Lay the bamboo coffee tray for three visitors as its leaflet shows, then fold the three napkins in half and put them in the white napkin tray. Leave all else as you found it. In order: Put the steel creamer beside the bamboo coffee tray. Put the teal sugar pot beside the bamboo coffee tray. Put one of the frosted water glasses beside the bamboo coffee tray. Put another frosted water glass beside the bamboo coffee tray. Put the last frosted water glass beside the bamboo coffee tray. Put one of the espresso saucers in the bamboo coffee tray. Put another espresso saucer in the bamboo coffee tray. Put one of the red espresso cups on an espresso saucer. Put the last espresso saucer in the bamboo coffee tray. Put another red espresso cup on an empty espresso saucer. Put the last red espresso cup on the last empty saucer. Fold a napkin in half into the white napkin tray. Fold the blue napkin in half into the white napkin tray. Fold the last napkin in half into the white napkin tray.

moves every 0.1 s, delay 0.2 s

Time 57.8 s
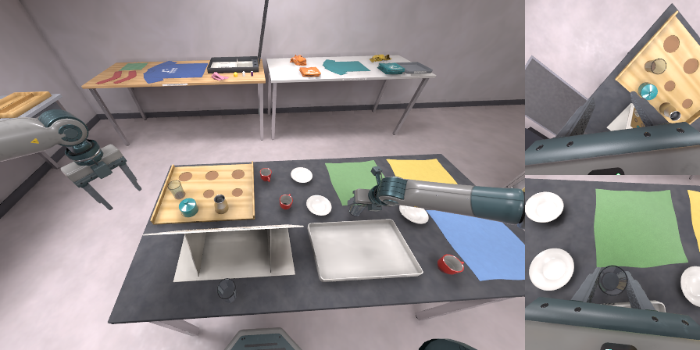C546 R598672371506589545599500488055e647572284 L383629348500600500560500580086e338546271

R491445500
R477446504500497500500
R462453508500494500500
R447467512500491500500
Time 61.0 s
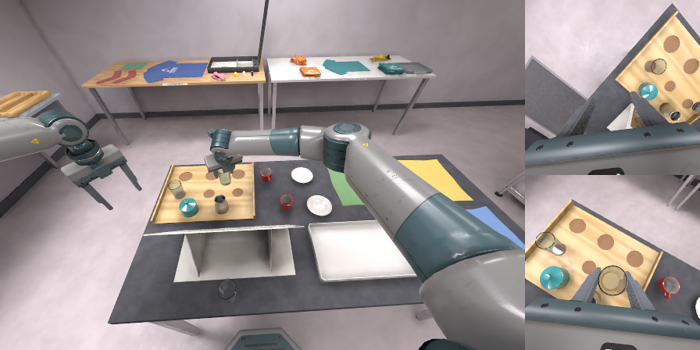C546 R453650395480589540590500544055e545571337 L383629348500600500560500580086e339546271

R453531497
R471538497
R485539497
R495533497
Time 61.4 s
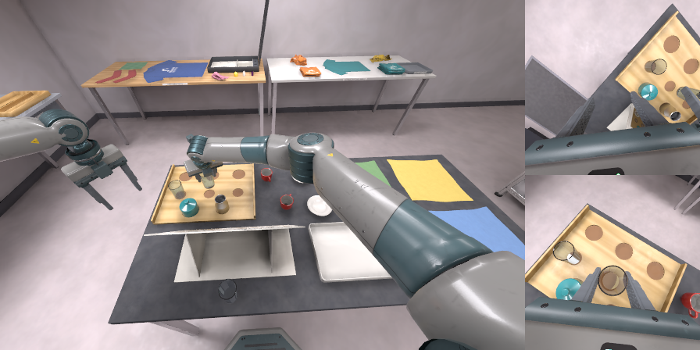C546 R435657395479589540588500547055e525575332 L384630348500600500560500580086e339546271

R500525497
R500516496500499500500
R500508497
hold
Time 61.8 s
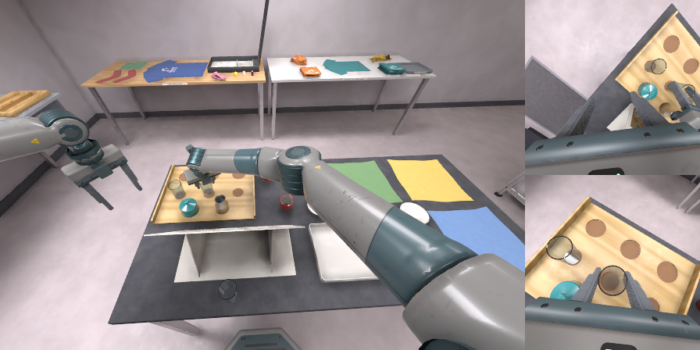C546 R433667395479589541588500547055e519582328 L384629347500600500560500580086e339546271

hold
hold
R500500497
hold
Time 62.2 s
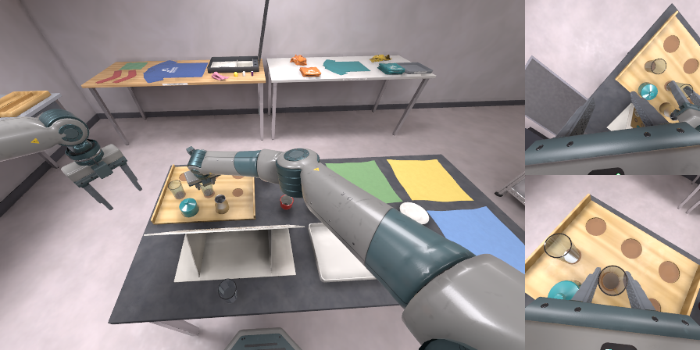C546 R433668395479589540588500547055e518583328 L384629348500600500560500580086e339546271

R501502497
R502505497
R502508497
R501508497
R500507497
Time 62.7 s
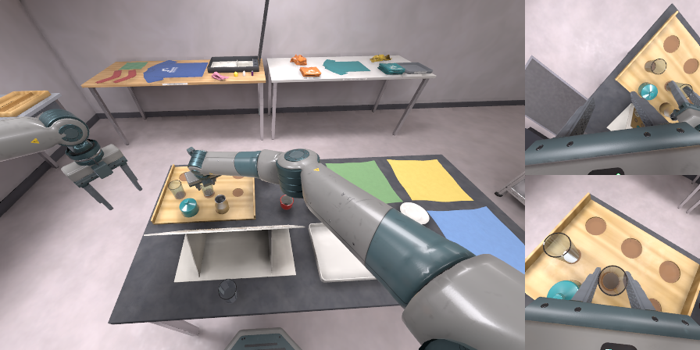C546 R433669395479589540588500547055e519584328 L384629348500600500560500580086e339546271

R499506497
hold
R500502497
hold
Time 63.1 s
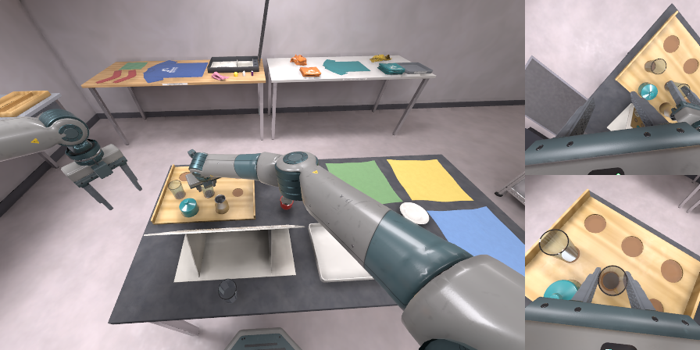C546 R433672395479589540588500547055e518585327 L384629348500600500560500580086e339546271

hold
R500500497500500500523
hold
R500500497
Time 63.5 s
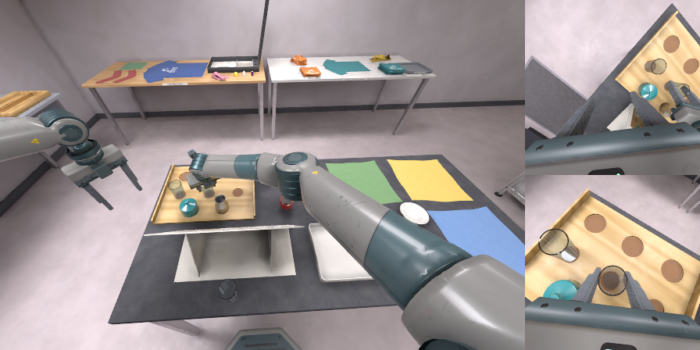C546 R433672395479589540588500547055e518585327 L384629348500600500560500580086e339546271

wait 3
R501493496
R502486495
R503475492
R504466490
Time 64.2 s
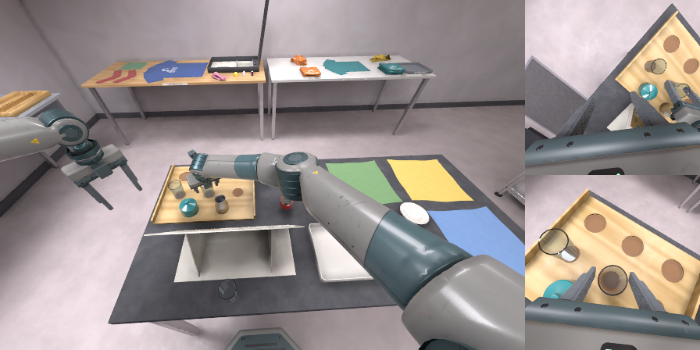C546 R433672395478589540588500547078e518585327 L384629348500600500560500580086e339546271

R505456486
R508449482499501499500e522475513
R511444474498503499500e526473513
R515443466497505498500
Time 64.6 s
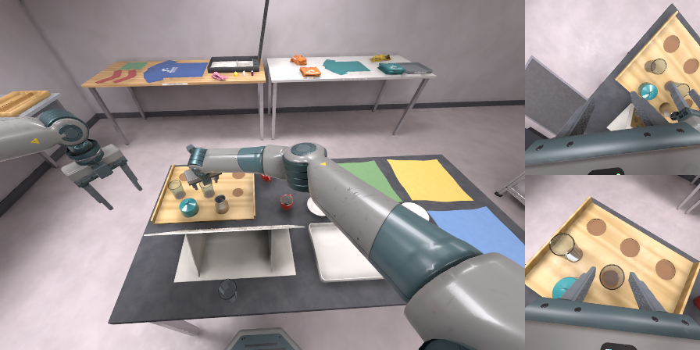C546 R434663393478589541588500547078e523579331 L384629348500600500560500580086e339546271

R518443459496507498500
R521446454495508498500
R522448451494508498500
R523449450494508498500
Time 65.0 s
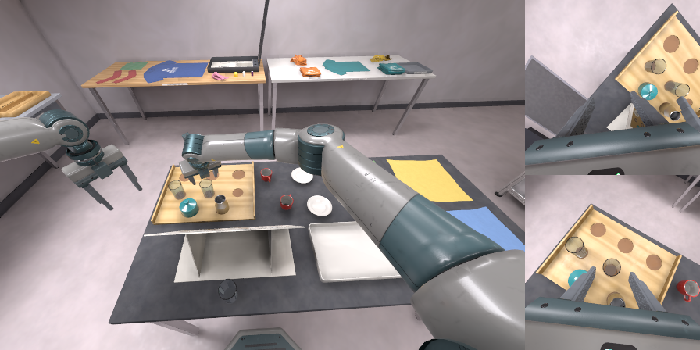C546 R438645385481590540590500544078e531569335 L384630348500600500560500580086e339546271

R523449450493509497500
R523449450493509497500
R522449449493509497500
R522450448494509497500
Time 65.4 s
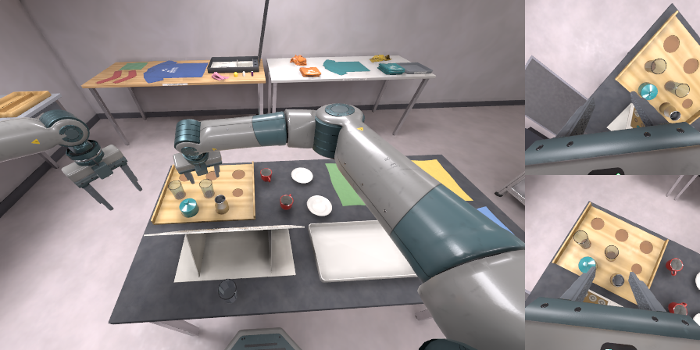C546 R446629370485592536593501536078e538559338 L384630348500600500560500580086e339546271

R522453445494509497500
R522457442494509497500
R522464438494509498500
R521471434494508498500
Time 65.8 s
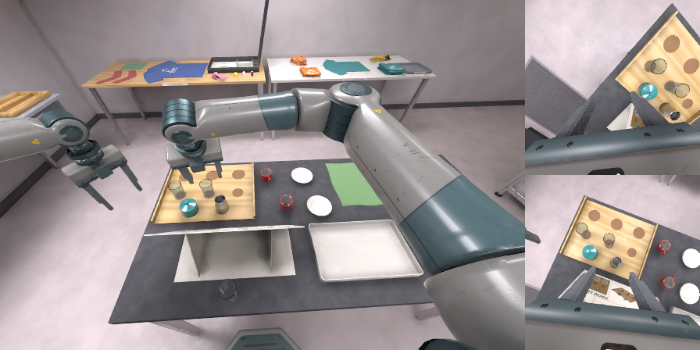C546 R453613355491594532596501526078e541548338 L384630348500600500560500580086e339546271

R520479430495507498500
R518486428496507498500
R516492426496506499500e504489499
R515497425496506499500e500483497
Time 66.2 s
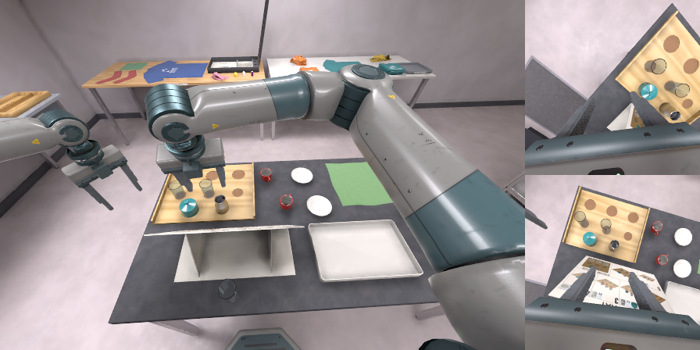C546 R460603336495596527598501518078e542541338 L383630348500600500560500580086e339546271

R515500425496506499500e497486497
R515504425496506499500e493491497
R515515428496506499500
R513528435496505499500
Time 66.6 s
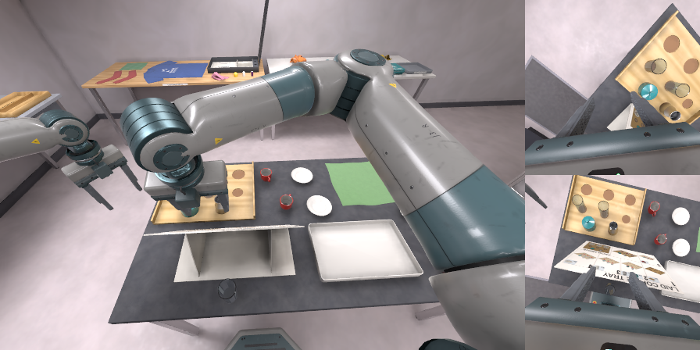C546 R465600314497597525599501511078e537534336 L383630348500600500560500580086e339546271

R509545451
R505559467
R502568482
R501572491
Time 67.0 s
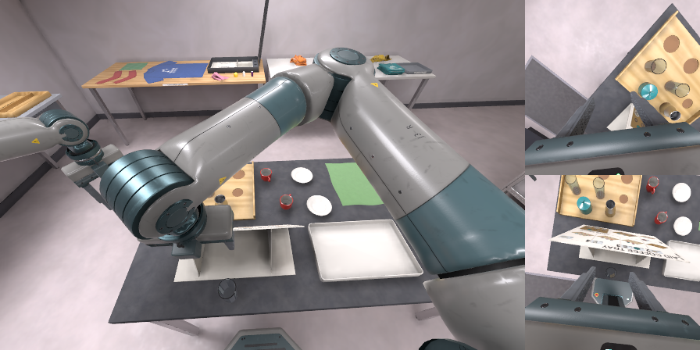C546 R470607295498597522600500506078e528535335 L383629348500600500560500580086e339546272

R501573496
R500573497
R500569497
R500564498
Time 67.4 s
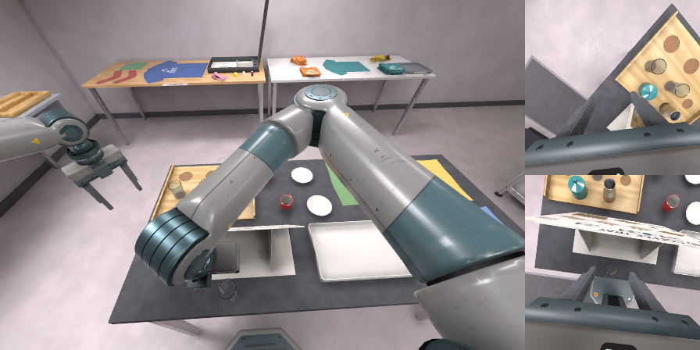C546 R471628290499598521600500505078e524551335 L383630348500600500560500580086e339546272

R499554498e523545501
R499546499e524539501
R499535499e523531501
R499526499
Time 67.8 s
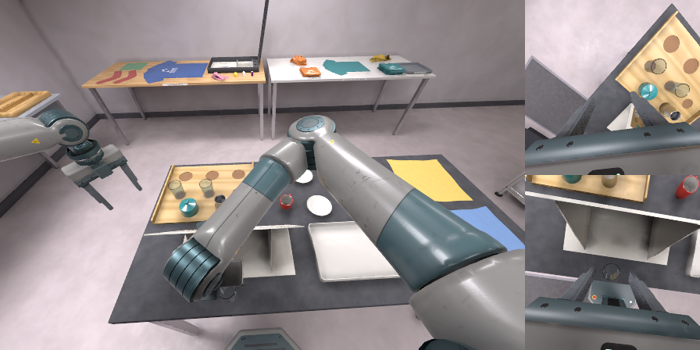C546 R471648290499598521600500505078e524567334 L383629348500600500560500580086e339546272

R499516498
hold
hold
hold
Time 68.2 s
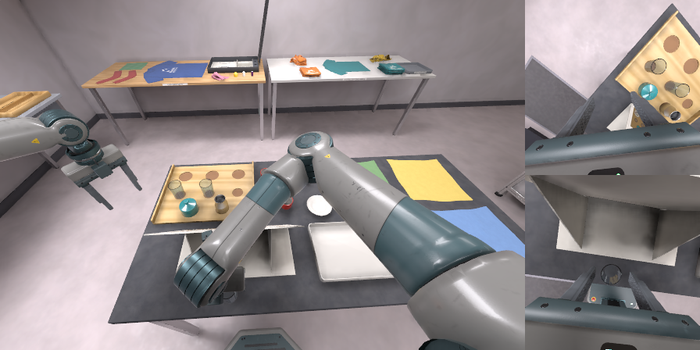C546 R471658290499598521600500505078e526576333 L383629348500600500560500580086e339546272

hold
R498508498
R498515498
R498525498
R498530498
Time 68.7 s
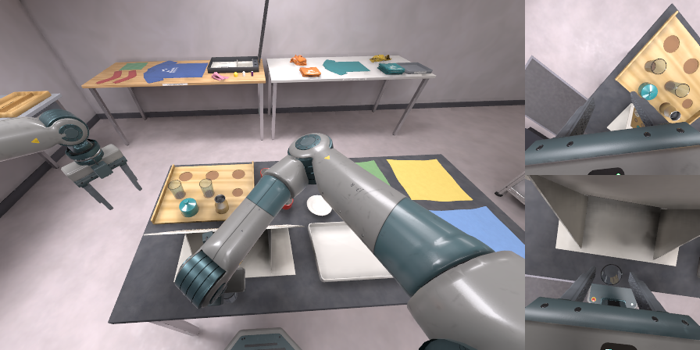C546 R471659290499598521600500505078e526576333 L383629348500600500560500580086e339546272

R498529498
R499524498
R499515499
hold
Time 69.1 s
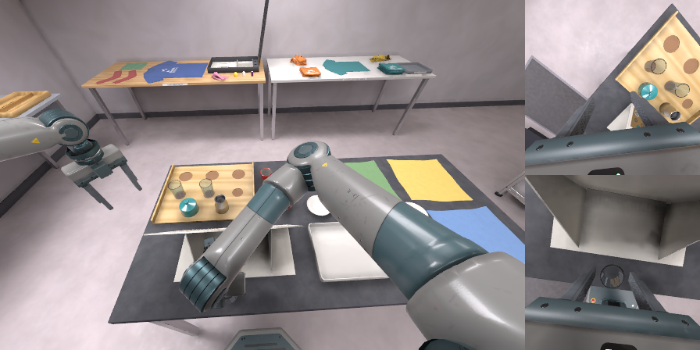C546 R471667290499598521600500505078e526582332 L383629348500600500560500580086e339546272

hold
hold
hold
R499501498500500500496
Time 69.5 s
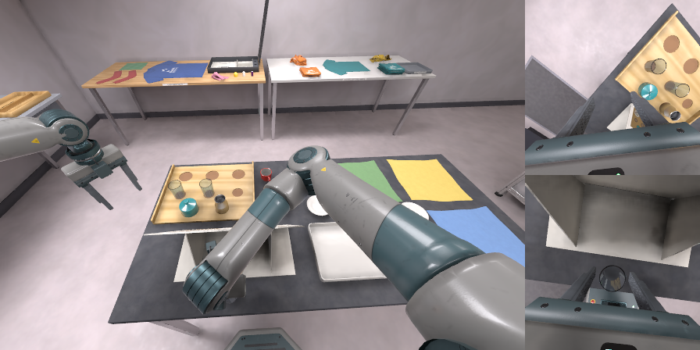C546 R471670290499598521600500505078e526584331 L383629348500600500560500580086e339546272

hold
R499501498500500500496
hold
R499501499500500499496
hold
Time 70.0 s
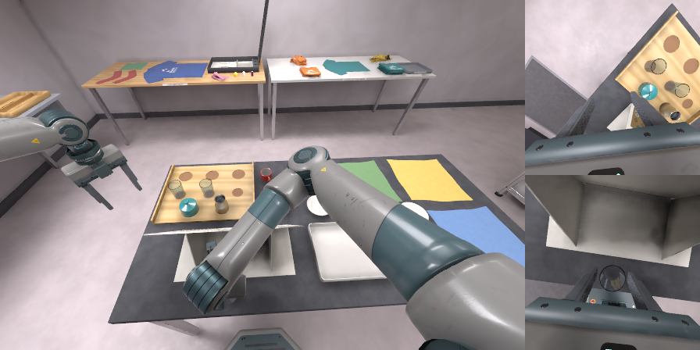C546 R471670290499598521600500505070e527584331 L383629348500600500560500580086e339546272

R499501499500500500496
hold
R499501498500500500496
hold
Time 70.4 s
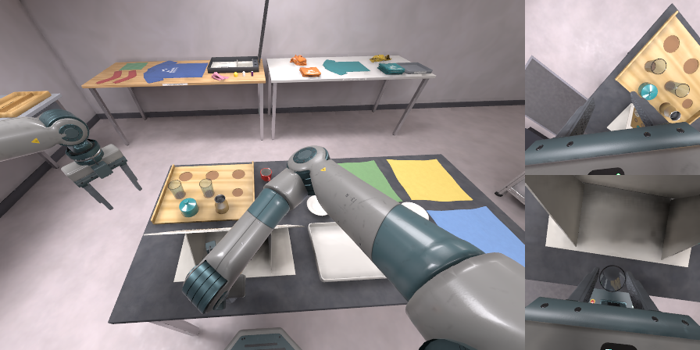C546 R471670290499598521600500505062e526584331 L383629348500600500560500580086e339546272

R499501498500500499496
R499501499
R499501499500500500496
hold
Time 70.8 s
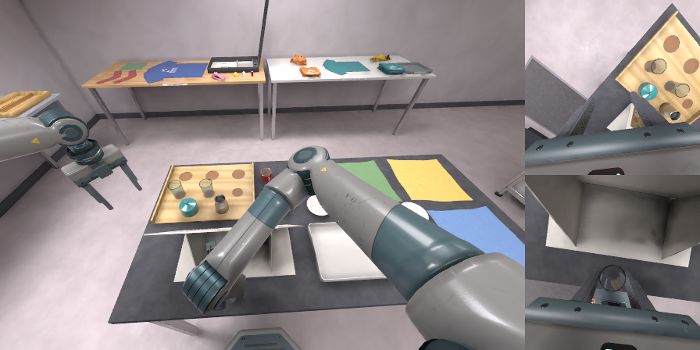C546 R471670290499598521600500505056e526584331 L383629348500600500560500580086e339546272

R499501499500500500496
hold
hold
R499494499
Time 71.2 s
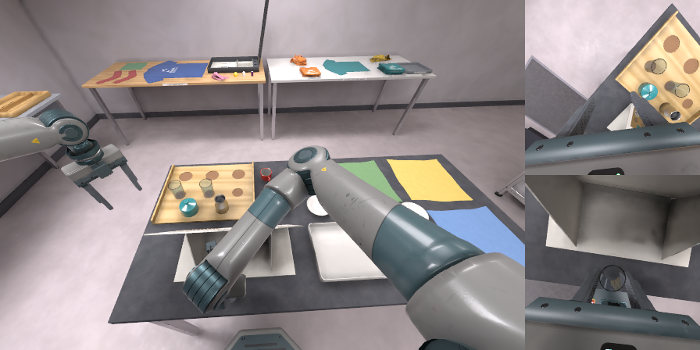C546 R471670290499598521600500506055e527584331 L383629348500600500560500580086e339546272

R499485499
R499473499
R499464498
R499453498
R499444498
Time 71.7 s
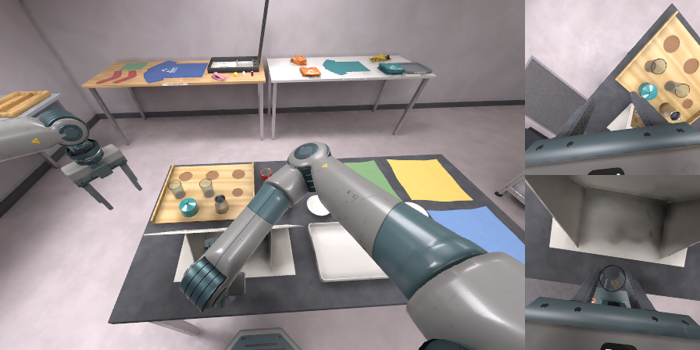C546 R471665290499598520600500505055e526582332 L383629348500600500560500580086e339546272

R498437498
R499433498
R499432498
R499431498
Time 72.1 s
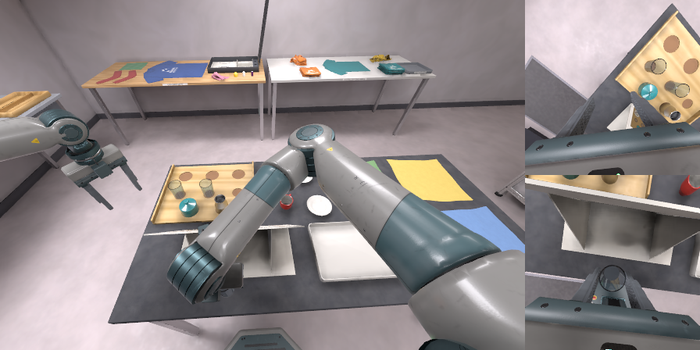C546 R471648290499598520600500505055e525571334 L383629348500600500560500580086e339546272

R498431498
R498430498
R499430498
R499430499
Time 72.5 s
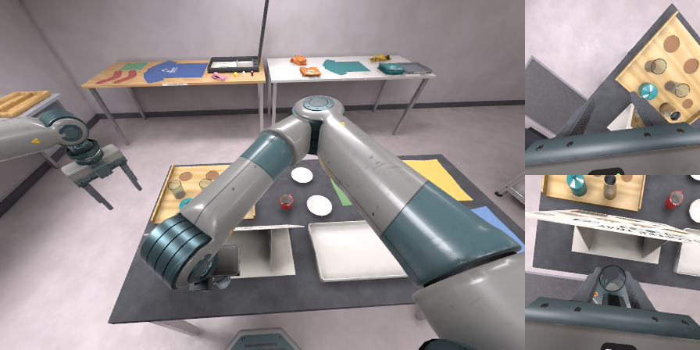C546 R471626290499598520600500506055e524555335 L383629348500600500560500580086e339546272

R499431503e531439499
R498433509e537439498
R497440523501499500500e547451501
R497450537500498500500e555475506
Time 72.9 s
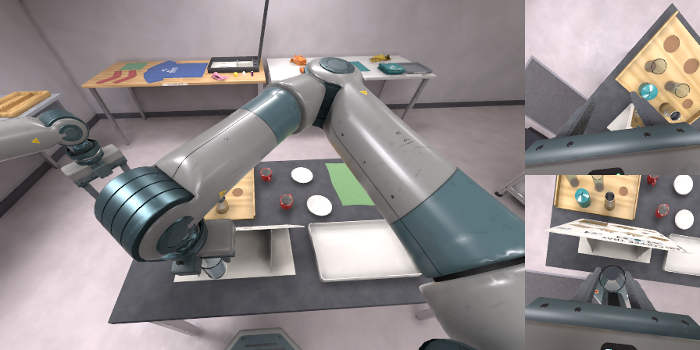C546 R471604291499598521600500506055e526538334 L383629348500600500560500580086e339546272

R497466552500496500500e559495510
R498481562500496500500
R498492567501495500500
R498498569501495500500
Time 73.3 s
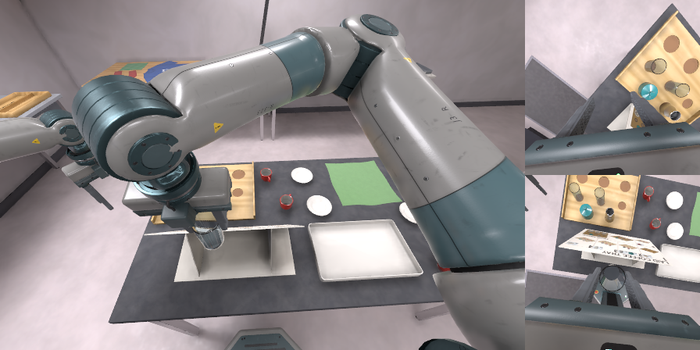C546 R470589302499598520600500508055e535524334 L383630348500600500560500580086e339546272

R498501569501495500500
R498504569501495500500
R498509568501495500500
R497514568501495500500
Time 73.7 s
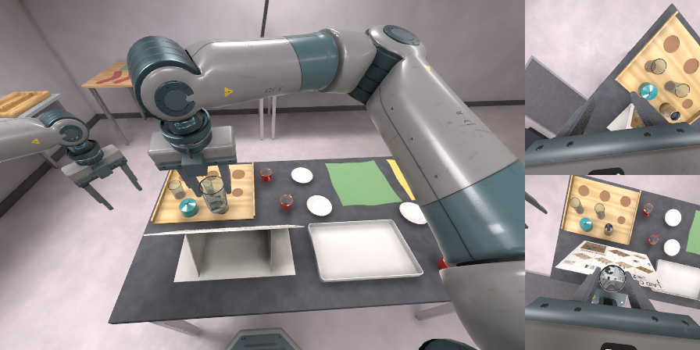C546 R470588324498598520599500513055e546527336 L383630348500600500560500580086e339546271

R497521566501495500500
R497527564501496500500
R497534561501496500500
R496539558502496501500
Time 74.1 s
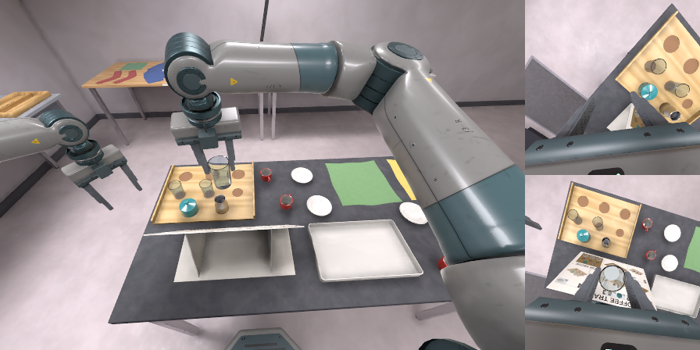C546 R470592345497598519598500519055e552533337 L383630348500600500560500580086e338546271

R496545554501496500500
R496548551501496500500
R496551548501496500500
R496552547
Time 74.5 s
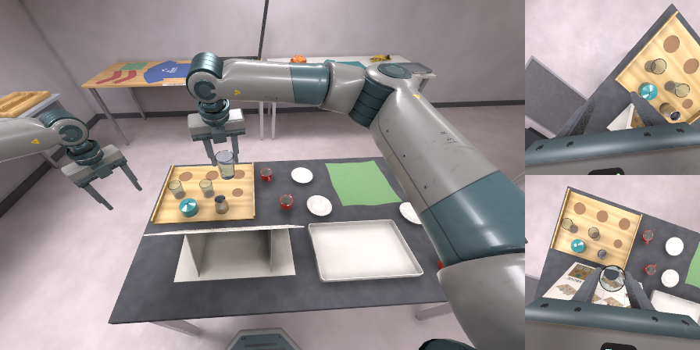C546 R469604363496598519597500523055e554541339 L383630348500600500560500580086e338546271

R495553546501496501500
R495554546501496500500
R496556544501496500500
R496558540502496500500
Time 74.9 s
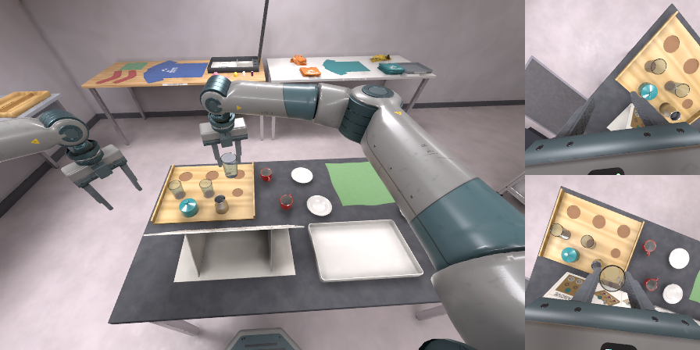C546 R468619379495598519596500527055e552551339 L383630348500600500560500580086e338546271

R497561533
R497564524
R498565514501499500500
R498563506
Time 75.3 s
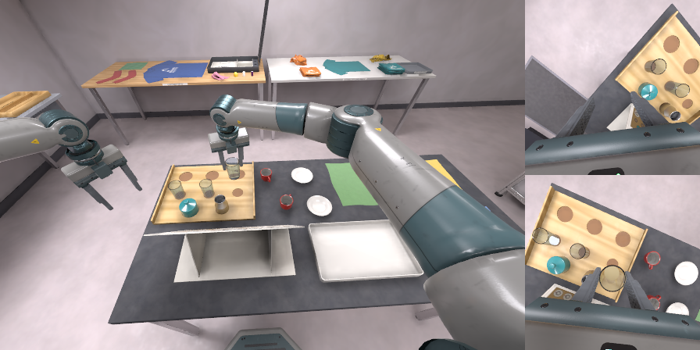C546 R468637392494598519595500530055e547561339 L384630348500600500560500580086e339546271

R497556501
R498547498
R498536497
R499526497
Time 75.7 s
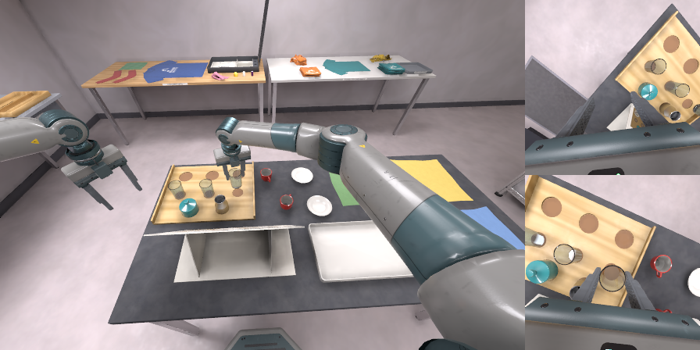C546 R468656395494598520595500531055e543572337 L384630348500600500560500580086e339546271

R499516497
hold
hold
hold
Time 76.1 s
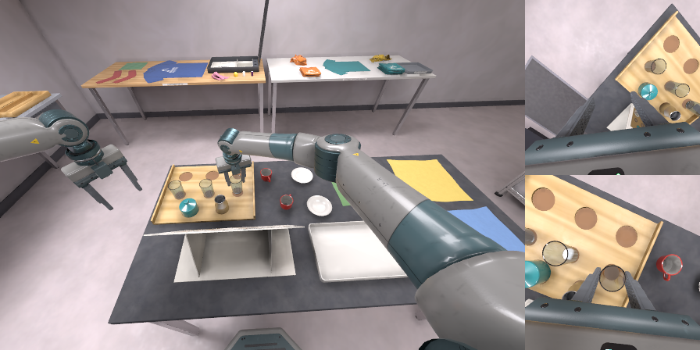C546 R468664395494598520595500531055e541578336 L384630348500600500560500580086e339546271

hold
R499502498
R499505497
R499508497
R499509497
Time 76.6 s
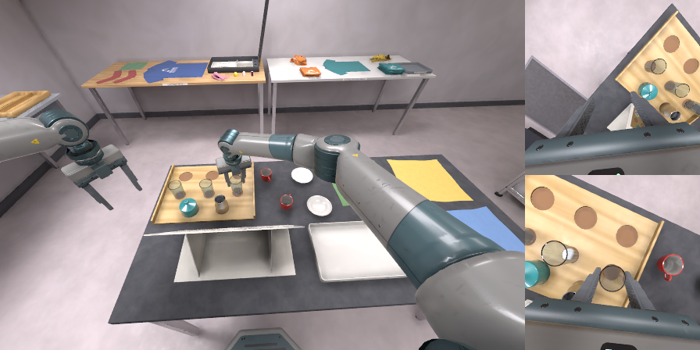C546 R468665395494598520595500531055e541578335 L384630348500600500560500580086e339546271

R499508498
R500506498
R500504498
hold
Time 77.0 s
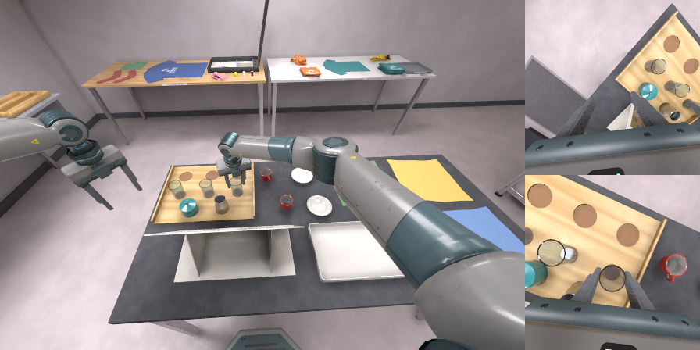C546 R468667395494598520595500531055e541580335 L384630348500600500560500580086e339546271

hold
hold
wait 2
R499500498500500500525
hold
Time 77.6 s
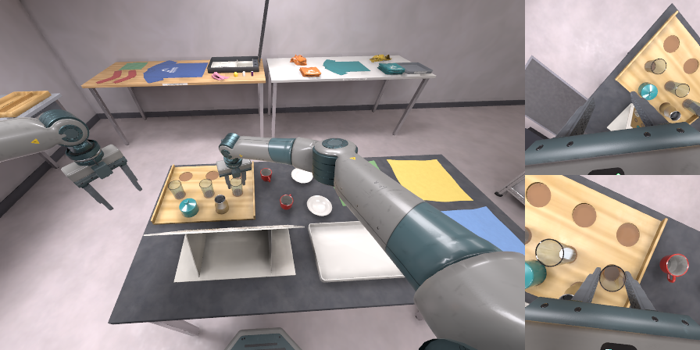C546 R468668395494598520595500531055e540580335 L384630348500600500560500580086e339546271

hold
hold
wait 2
R499493496500500500520
R499485495
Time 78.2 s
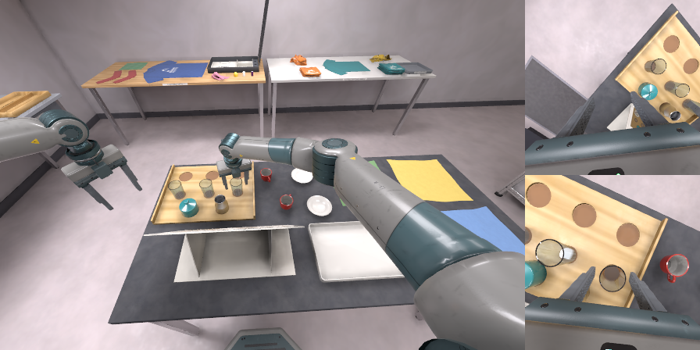C546 R468668395494598520595500531080e540580335 L384630348500600500560500580086e339546271

R499472495
R501463493
R507453491
R516450487499502500500
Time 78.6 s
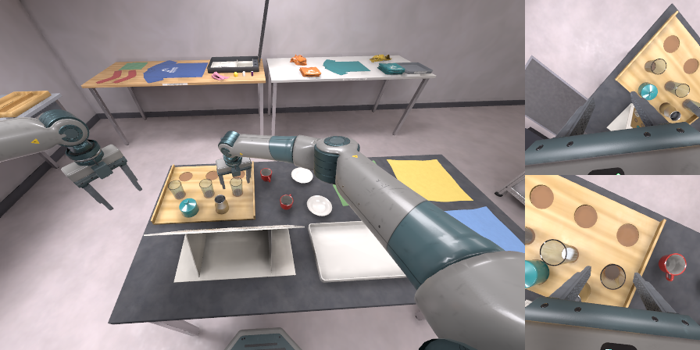C546 R468665394493598520595500531100e542578335 L384630348500600500560500580086e339546271

R535457483498505499500
R552470480497509499500
R565484478497511499500
R571491477497512500500
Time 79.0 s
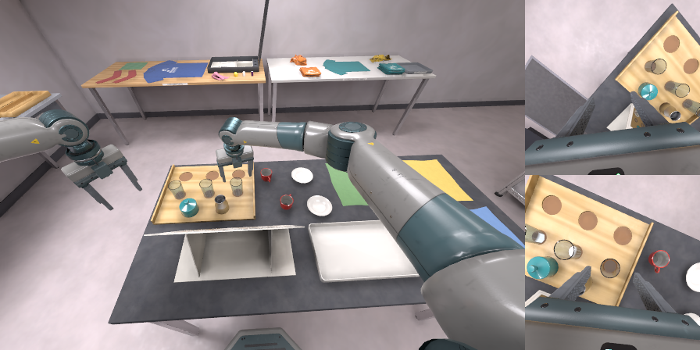C546 R472650392494598520596500529100e550570338 L384630348500600500560500580086e339546271

R573496476496512500500
R574497476496512500500
R573498476496512499500
R573498476496512499500
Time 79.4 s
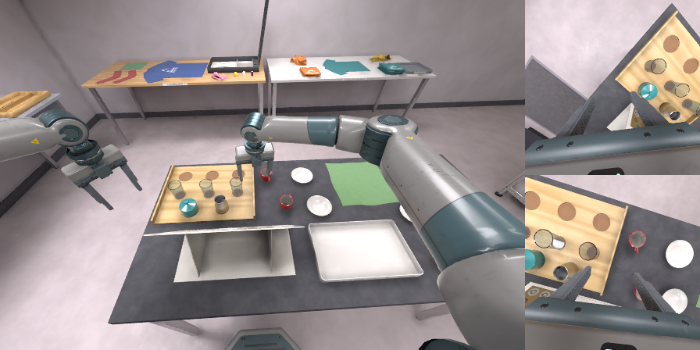C546 R492646386496598518598501518100e571566337 L384629348500600500560500580086e338546271

R573498476496512499500
R574497476496512499500
R574497475496512499500
R573498474496511499500
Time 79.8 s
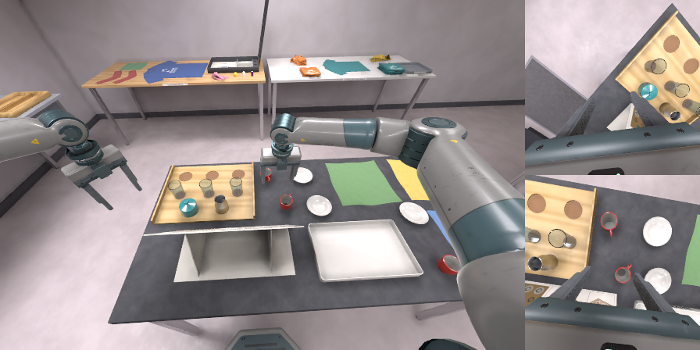C546 R515645379498599515600501505100e592565332 L383630348500600500560500580086e338546271

R572498473496511499500
R571499471496512500500
R570499469496512500500
R569499467496512500500
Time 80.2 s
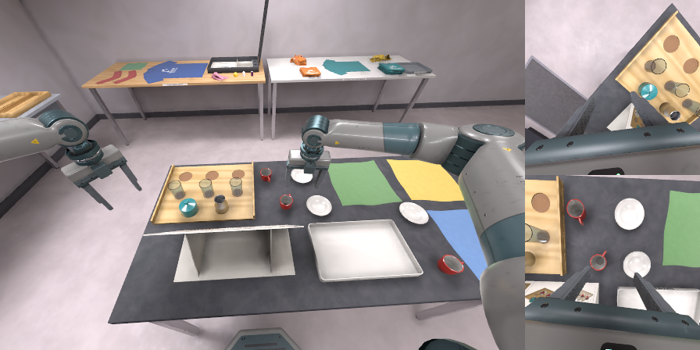C546 R538644372500599511600501493100e611564323 L383630348500600500560500580086e338546271

R568499465497512499500
R567499463497512499500
R566500461498511500500
R565500459498511500500
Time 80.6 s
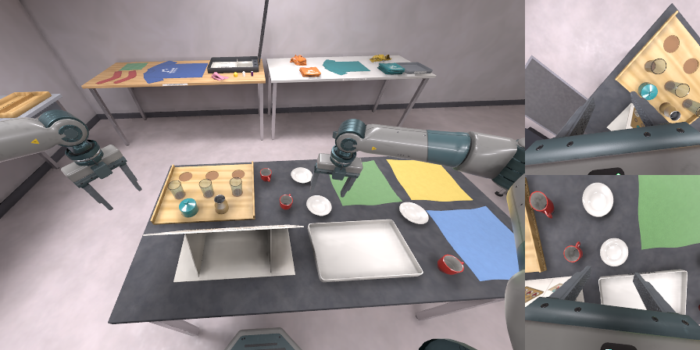C546 R560644363501600508598501480100e629563309 L383630348500600500560500580086e338546271

R564501457498511500500
R562501456498511500500
R561502454498511500500
R560502453498511501500
